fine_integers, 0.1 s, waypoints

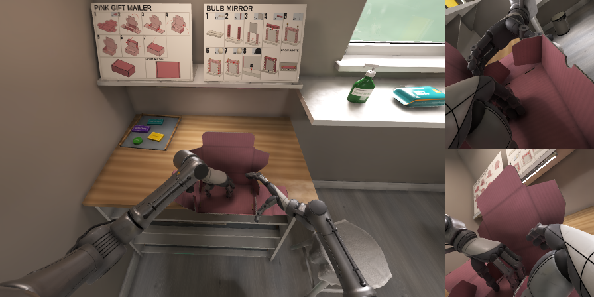R 538 -82 833, -6 95 -32, 96 14 25, 104, tips 6 -36 117, 25 135 118, 6 137 119, -11 136 115. L 578 35 778, 1 0 -100, -16 99 -1, 63, tips 12 -9 134, 25 -87 136, 7 -89 135, -11 -89 132. Base. Head 2 45. Camera 133 1 1492, 71 3 -70, 4 -100 0
53825,-8209,83257,-12144,-16959,-11600,10370,604,-3600,11685,2499,13535,11837,640,13650,11926,-1096,13611,11536,57784,3520,77842,-2475,31263,-84,6254,1179,-929,13420,2520,-8694,13553,675,-8913,13521,-1126,-8873,13157,0,0,0,395,7802

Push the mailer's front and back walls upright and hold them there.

53850,-8009,83168,-12162,-16829,-11538,10370,670,-3424,11856,2498,13434,11939,637,13450,12028,-1221,13424,11717,57681,3753,76775,-2576,31279,15,4672,1280,-2477,13313,2421,-8052,13507,676,-8526,13480,-1124,-8883,13158,-21,-1,0,430,7796
